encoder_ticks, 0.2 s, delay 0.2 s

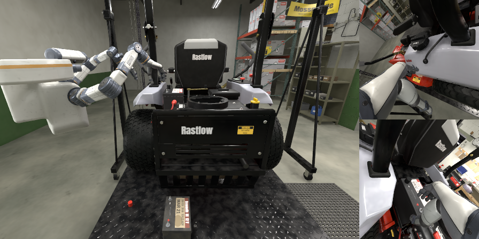R joints -46 108 91 88 -94 90 -160, 451 -379 1369, 16 -2 -99, 98 -9 16, 54, tips 15 12 124, 21 81 125, 4 82 125, -13 81 122, -27 84 109. L joints 131 15 -90 81 -86 92 -114, 460 -8 1356, 0 0 -100, -100 0 0, 96, tips 15 12 123, 21 -106 124, 4 -106 125, -13 -107 122, -28 -104 102. Torso joints 693. Camera -168 -1222 1476, 65 68 -33, 72 -69 -1
1522,3278,3082,3054,974,3069,230,54,15,12,124,21,81,125,4,82,125,-13,81,122,-27,84,109,3541,2220,1022,2967,1067,3090,749,96,15,12,123,21,-106,124,4,-106,125,-13,-107,122,-28,-104,102,693

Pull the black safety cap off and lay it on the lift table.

1491,3458,2964,2852,1005,2905,203,55,15,12,124,21,82,126,4,82,125,-13,81,122,-27,84,109,3541,2220,1022,2966,1068,3090,748,96,15,12,123,21,-106,124,4,-106,125,-13,-107,122,-28,-104,102,693
